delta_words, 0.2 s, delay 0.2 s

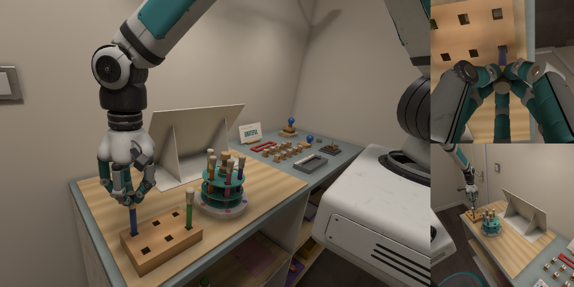R -158 270 376, 0 100 0, -94 0 35, 17, tips 0 -16 148, 16 -5 147, 10 13 149, -10 13 148, -16 -5 148. Base. Camera 420, 3 35 94, 100 -8 0

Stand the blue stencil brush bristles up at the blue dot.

R down 1 close 17t500510495i489503493m491488491r508488492l513504493 B500500500
